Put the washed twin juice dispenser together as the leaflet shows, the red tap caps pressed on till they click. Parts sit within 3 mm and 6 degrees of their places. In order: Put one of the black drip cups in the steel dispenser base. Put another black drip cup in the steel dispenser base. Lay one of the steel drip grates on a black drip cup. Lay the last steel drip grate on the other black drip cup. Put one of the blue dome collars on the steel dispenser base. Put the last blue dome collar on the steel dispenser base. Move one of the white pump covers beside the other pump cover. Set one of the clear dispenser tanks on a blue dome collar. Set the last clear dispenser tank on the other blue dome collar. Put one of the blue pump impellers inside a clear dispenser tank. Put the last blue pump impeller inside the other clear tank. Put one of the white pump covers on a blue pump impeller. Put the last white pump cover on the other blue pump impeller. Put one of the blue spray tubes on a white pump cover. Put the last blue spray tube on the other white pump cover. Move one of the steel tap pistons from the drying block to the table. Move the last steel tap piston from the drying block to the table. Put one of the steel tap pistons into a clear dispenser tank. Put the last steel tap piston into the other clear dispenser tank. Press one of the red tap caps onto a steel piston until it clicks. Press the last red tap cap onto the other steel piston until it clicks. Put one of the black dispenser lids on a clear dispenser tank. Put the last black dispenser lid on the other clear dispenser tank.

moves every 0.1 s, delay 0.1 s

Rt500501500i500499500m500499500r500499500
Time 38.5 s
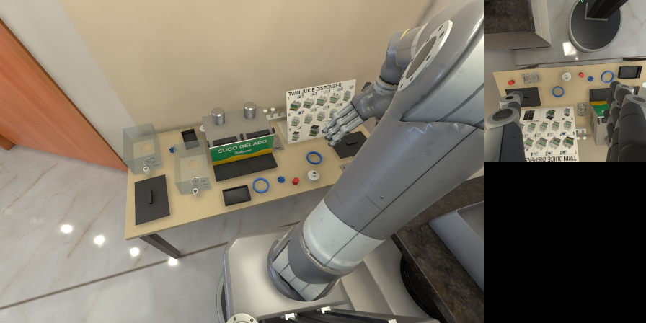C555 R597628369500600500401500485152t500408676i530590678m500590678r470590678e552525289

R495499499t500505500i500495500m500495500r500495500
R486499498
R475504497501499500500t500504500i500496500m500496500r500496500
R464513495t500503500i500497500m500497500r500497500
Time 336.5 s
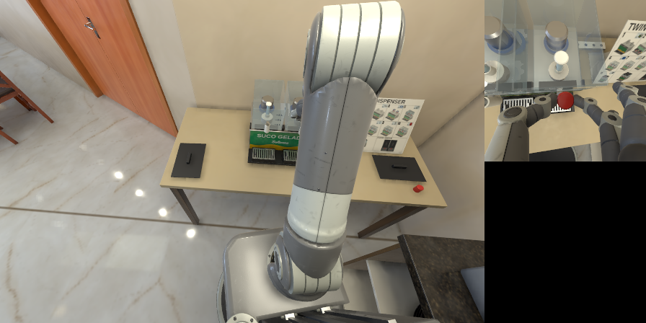C555 R573659418521588542597486481023t500476674i530594676m500522677r470596676e533535318

hold
hold
R500500499
hold
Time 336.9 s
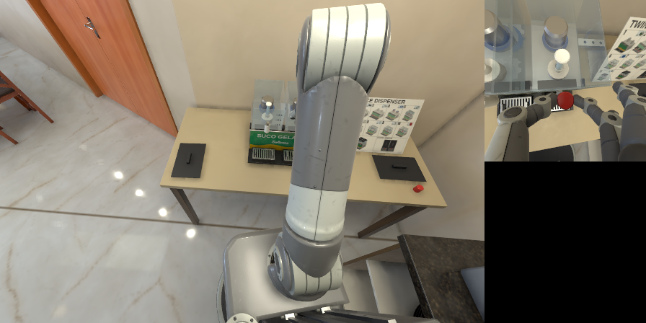C555 R573660418521589541597485481023t500476674i530594676m500522677r470596676e532535318

hold
R501502500
R501505500
R500507500
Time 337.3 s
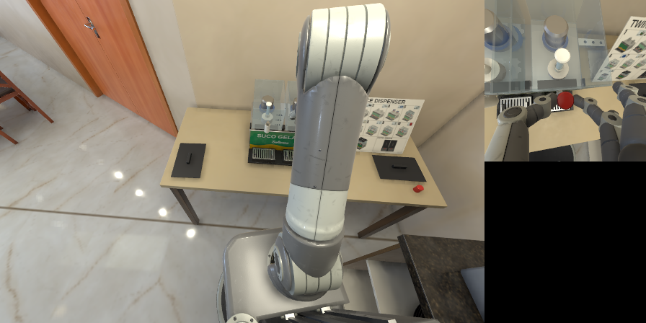C555 R573661418521589541597485481023t500476674i530594676m500522677r470596676e532536319

R499509500
R500513500
R500516500
R500514500
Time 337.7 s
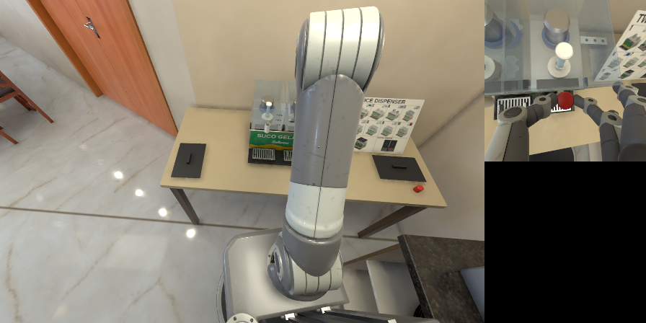C555 R573666418521588542597485481023t500476674i530594676m500522677r470596676e533537322

R500513499
hold
hold
hold
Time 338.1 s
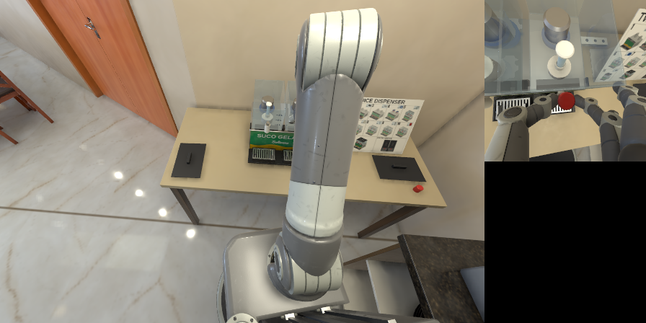C555 R573666419521588542597486481023t500477673i530594676m500523677r470596676e533538323

R501500500499500500500
R501490500500500500500
R501485500
R500482499
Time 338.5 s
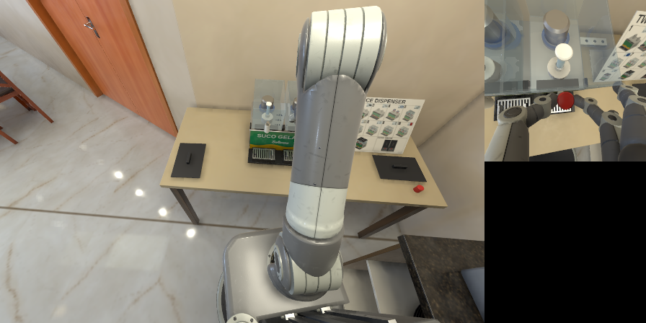C555 R573662418521588542597486481023t500476674i530594676m500522678r470596676e533536319

R500484500
R500489501
R500493501
hold
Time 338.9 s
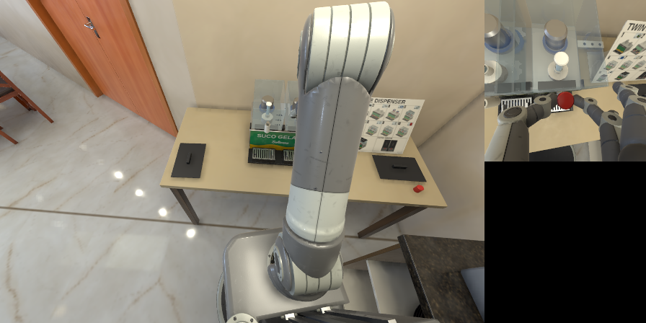C555 R573657418521588542597486481023t500476674i530594676m500522678r470596676e532534317

hold
hold
R500505499
R499509499500500501500
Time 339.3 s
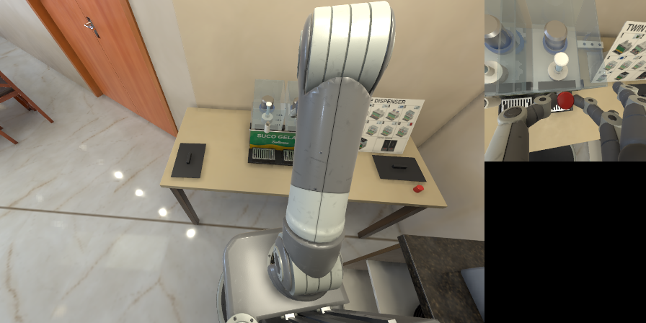C555 R573658418521588542597486481023t500476674i530594676m500522678r470596676e532534317

R499507500
hold
hold
hold
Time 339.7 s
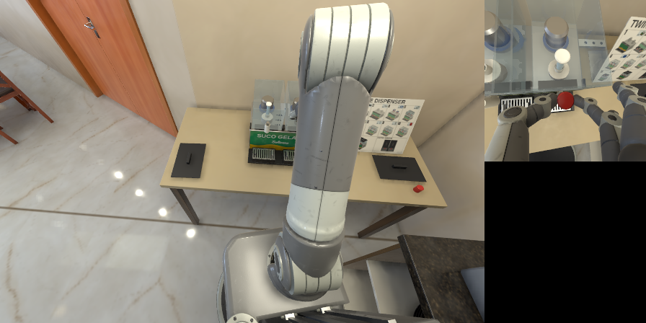C555 R573660418521588542597487481023t500476674i530594676m500522678r470596676e533535318

hold
R500502500500500501500
R500505500
R501507500500500501500
R500510500
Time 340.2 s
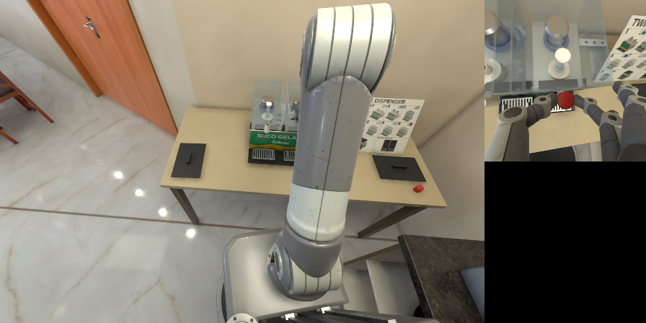C555 R573661418520588542597488481023t500476674i530594676m500522678r470596676e534535319

R500514499
R500516499
R500513500
R499512499
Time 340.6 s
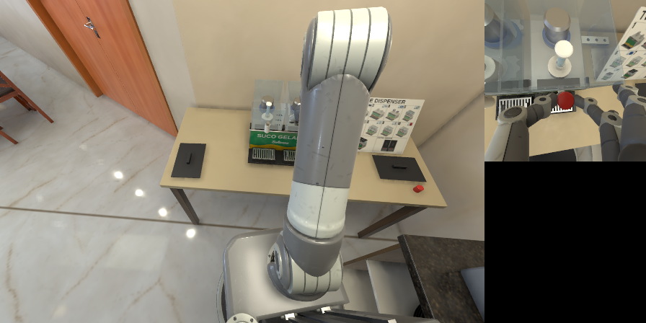C555 R573666418519588543597488481023t500476674i530594676m500522677r470596676e535537322

R499512500
hold
hold
R500504500
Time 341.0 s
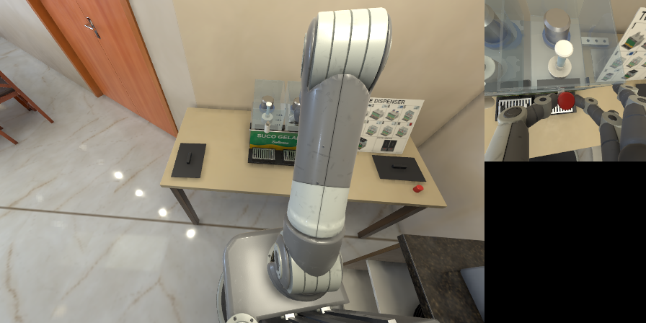C555 R573666419519588544597488481023t500477674i530594676m500523677r470596676e535537322

R500498501
R499497503498500499500
R499497503
R499498502499501499500
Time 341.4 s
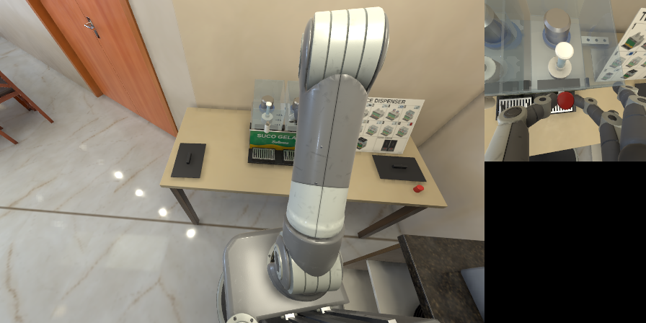C555 R573665419520589542597487481023t500476674i530594676m500522678r470596676e534537321

hold
hold
hold
R501502500501500500500
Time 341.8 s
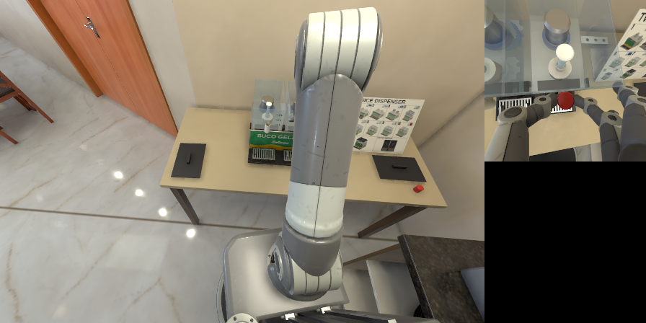C555 R573665419521589541597487480023t500476674i530594676m500522678r470596676e532537322

R501504500
R501506500501500499500
R501507500
R500510500500500500500
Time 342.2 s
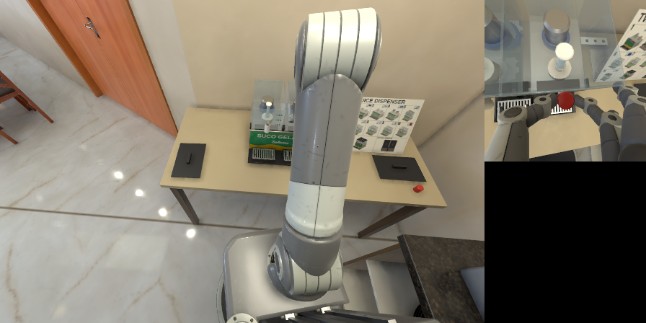C555 R573666419521588543597486480023t500476674i530594676m500522678r470596676e533538323

R500512500
hold
R500511500
hold
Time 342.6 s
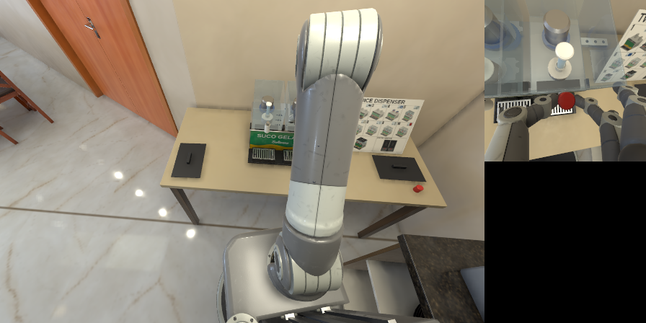C555 R573666420521588543597487480023t500477673i530594676m500523678r470596676e533538323

hold
R500508500
R500506500
R500505500
R500504500
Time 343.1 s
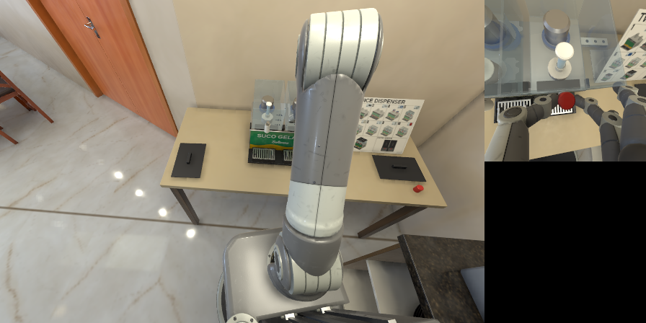C555 R573666419521588543597487480023t500477673i530594676m500523678r470596676e533538322

hold
R499504500
hold
hold
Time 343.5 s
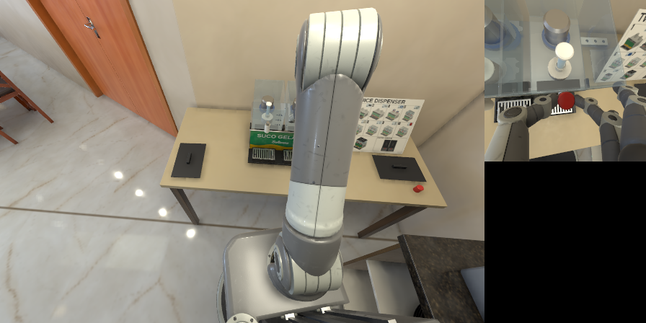C555 R573666419521588543597487480023t500477674i530594676m500523678r470596676e533538322

R499505500
hold
hold
R499502500
R499500500
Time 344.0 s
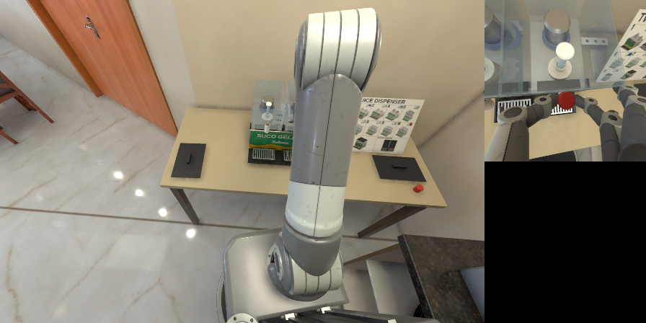C555 R572666419521588543597487480023t500476674i530594676m500523678r470596676e532538322

R500499500
R500499500
R499499500
hold
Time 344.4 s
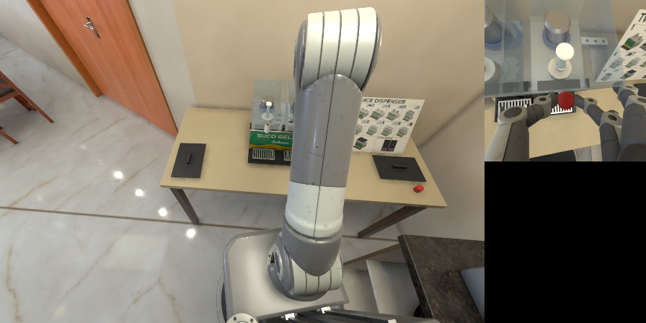C555 R572665419521588542597486480023t500476674i530594676m500522678r470596676e532537322

hold
hold
R501500500
hold
hold
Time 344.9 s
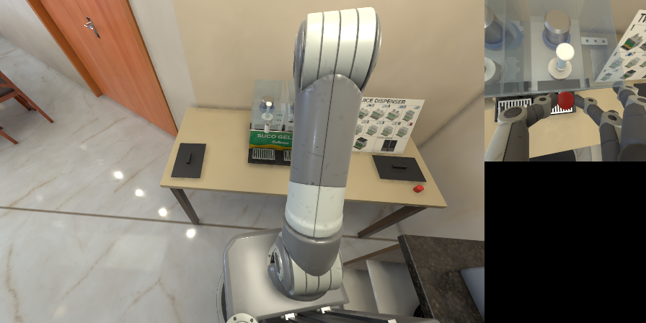C555 R572665419521588542597486480023t500476674i530594676m500522678r470596676e532537322

R500501500
R500502500
R500503500
R500504500
R500505500
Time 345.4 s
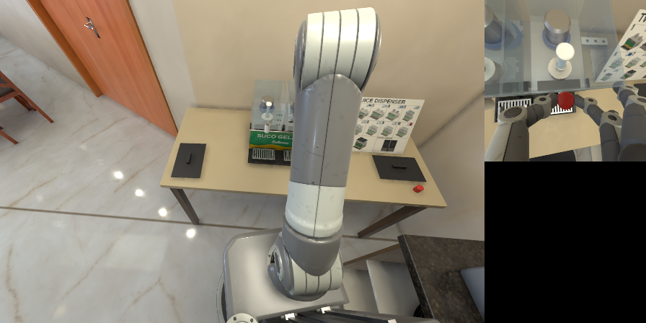C555 R572666419521588543597486480023t500476674i530594676m500522678r470596676e532538322

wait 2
R500504500
R500502500
hold
R500501501
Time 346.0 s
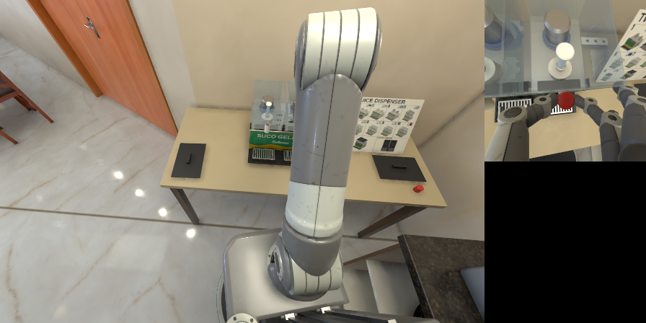C555 R572666419521588542597487480023t500476674i530594676m500522678r470596676e532537322

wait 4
R500501500
hold
hold
R499501501
hold
hold
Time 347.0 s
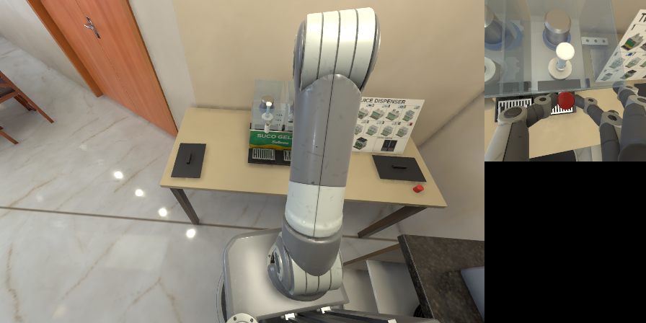C555 R572666419521588542597486480023t500476674i530594676m500522678r470596676e532538322

hold
hold
R499500501
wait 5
R500502500
R500504500
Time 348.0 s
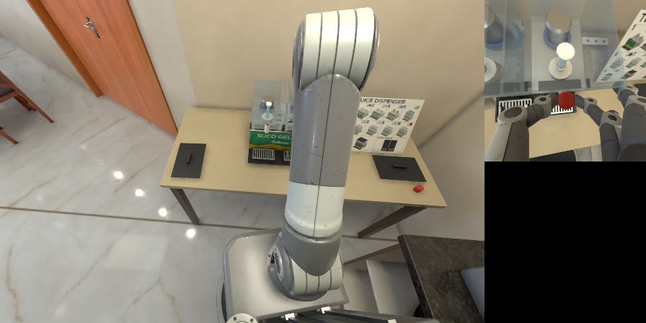C555 R572666419521588542597486480023t500476674i530594676m500522678r470596676e532538322

R500505501
R500505501
hold
hold
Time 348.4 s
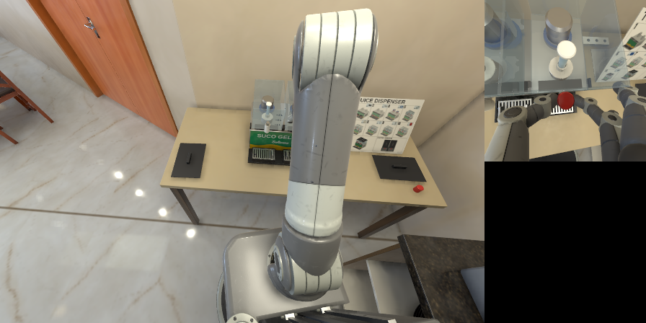C555 R572667419521588542597486480023t500476674i530594676m500522678r470596676e532538323

hold
R501504500t500527488m500459478r500499500
R501507500t500529487m500456476
R501509501t500529486m500455475r500499500
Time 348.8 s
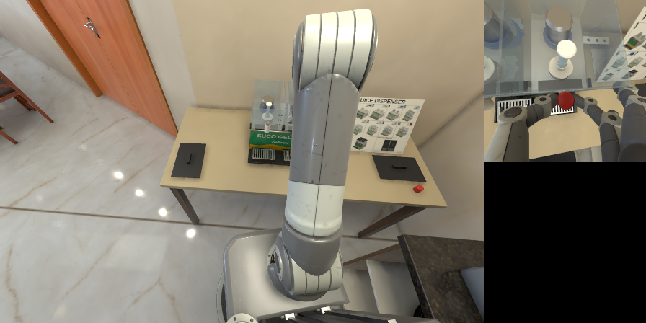C555 R572668419521588542597486480023t500476674i530594676m500522678r470595676e532539324

R501509502
R501512503m500454475
R501513503t500528487
R502513503t500527489m500453474
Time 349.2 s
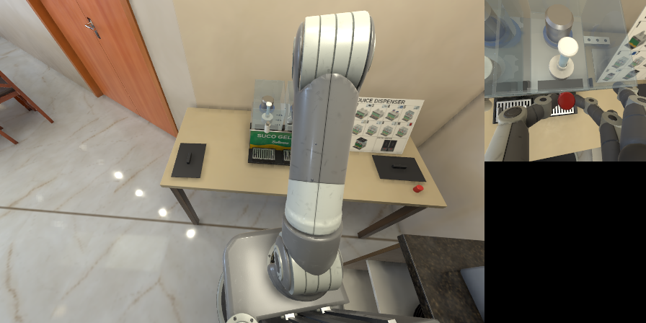C555 R572669420521588543597486480022t500477673i530594676m500523677r470595676e533539326

R502512503
R502509502
R502505501
R502502500
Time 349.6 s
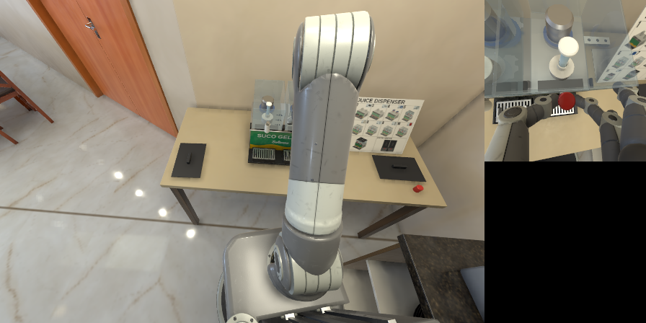C555 R572669420521588543597487480022t500477673i530594676m500523677r470595676e533539325

R502500500
R502500500
hold
hold
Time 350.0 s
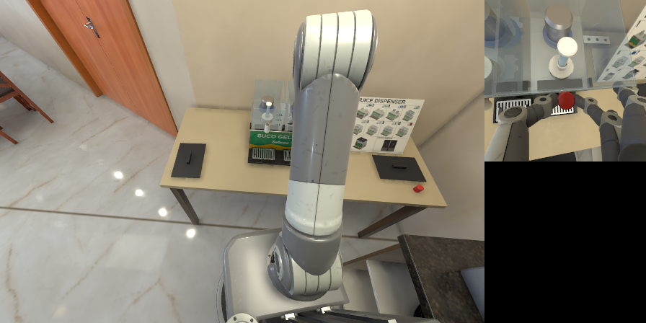C555 R572669419521588542597487480023t500477674i530594676m500522678r470595676e533539324

hold
Rt500515495m500474490
Rt500499500m500499500
Rt500498500m500501500
Rt500497500m500502500
Rt500497500m500502499
Rt500497500i500502499m500503499r500502499
Rt500496501i500504498m500503500r500504498
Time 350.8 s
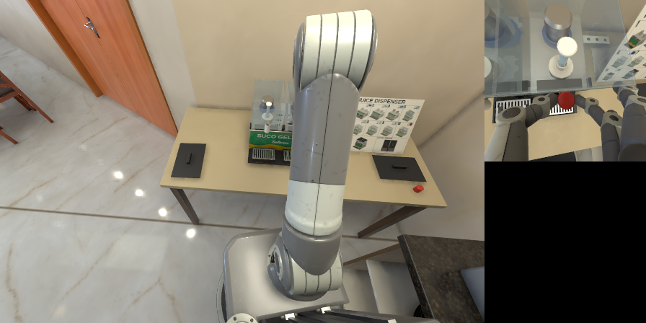C555 R572669419521588542597486480029t500474674i530594676m500526678r470595676e532539324

hold
Rt500496501
Ri500501500
hold
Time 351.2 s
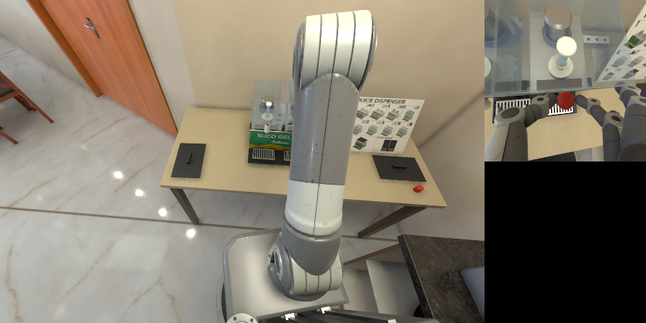C555 R572669419521588542597486480033t500472674i530598674m500528678r470598674e532539324

hold
R500496493t500491501i500512494m500505500r500512494
R500491486t500488502i500516491r500516491
R501484484499502500500t500494501i500516490r500516490
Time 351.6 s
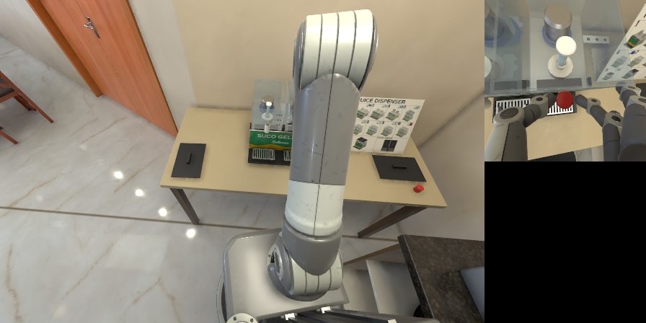C555 R572668417521588542597486480041t500467675i530605671m500531678r470605671e532537320

R503478486498505500500t500500501i500515489r500514490
R507473486497512501500i500511491r500511491
R512469484495519502500i500507494r500507494e486493486
R516468487493523504500i500504497e489498493
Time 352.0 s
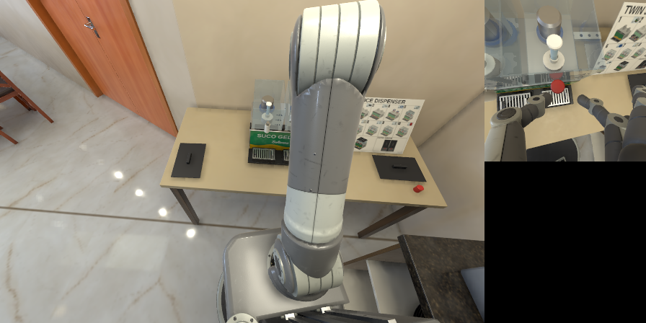C555 R575657410525590537594487468046t500464676i530622659m500533678r470622660e527533313

R520470492492526504500r500502498e491504504
R520474499492527505500e494509515
R521476506493527506500
R523479514494527506500
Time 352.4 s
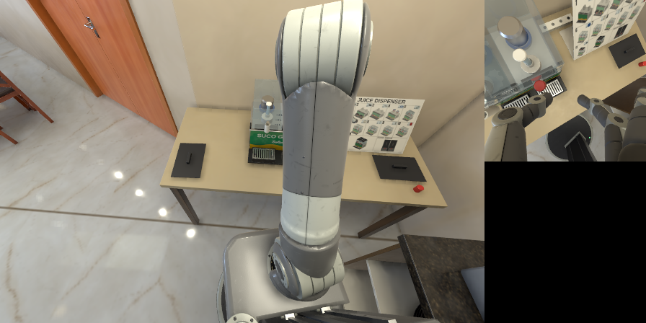C555 R583644407528595516575488435045t500465676i530625657m500533678r470624657e525536318

R524482521495527506500
R523487527496525507500
R523492529497524507500
R518502524498518505500
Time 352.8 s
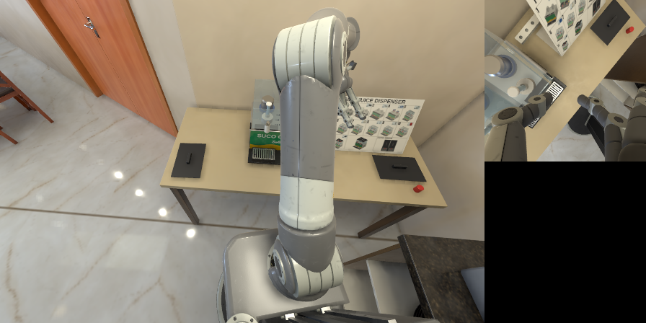C555 R593637416521598499545489411045t500465676i530625657m500533678r470624657e531549336

R511510517499510503500
R504508508500504502500
R501502502
R501499500501500500500
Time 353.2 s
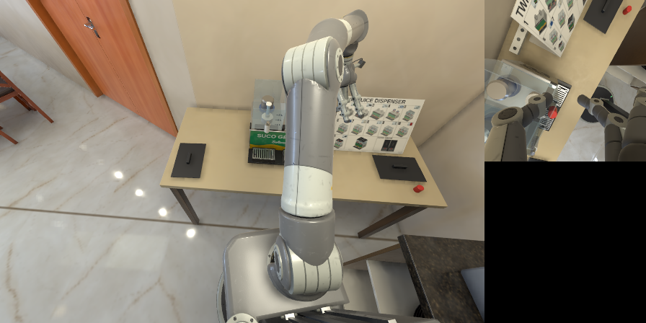C555 R597639422516598494532489406045t500465676i530625657m500533678r470624657e535556343

R500500500
hold
B501500493
B501500481
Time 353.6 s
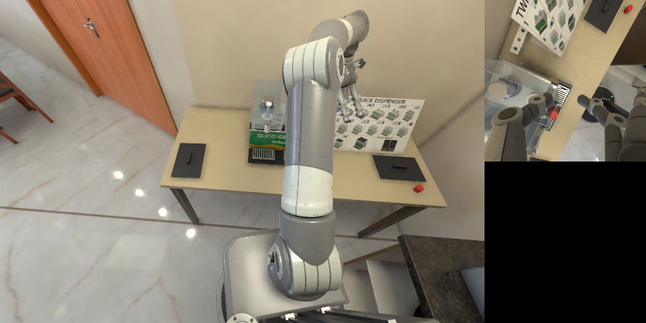C555 R597639422516599495532490406045t500465676i530625657m500533678r470624657e535556343

R502500500 B502500466
B503500453
R502500499 B504500443
B504500436
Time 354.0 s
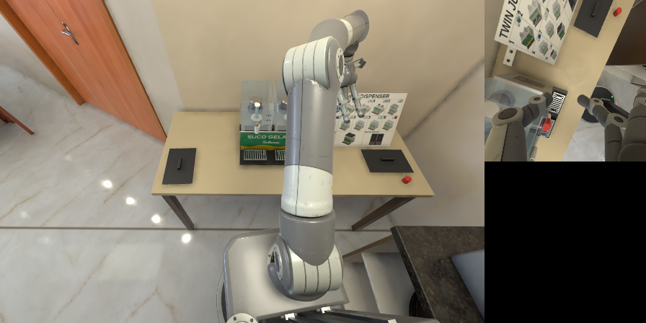C555 R597639422517598495532489406045t500465676i530625657m500533678r470624657e537556343

R501500500 B505500431
R501500500 B505500429
B505500430
B504500435
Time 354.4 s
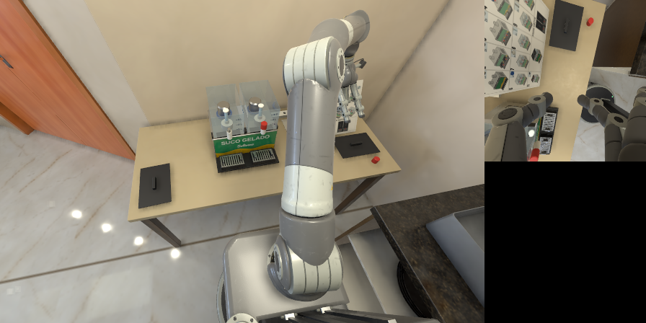C555 R598639422516598495532490406045t500465676i530625657m500533678r470624657e538556343

B504500443
B503500453
B502500465
B501500478
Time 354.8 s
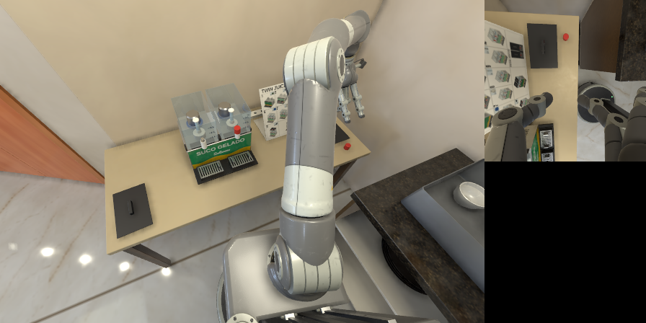C555 R598639422516599495532490406045t500465676i530625657m500533678r470624657e536556343

R498499500
hold
R498500500
hold
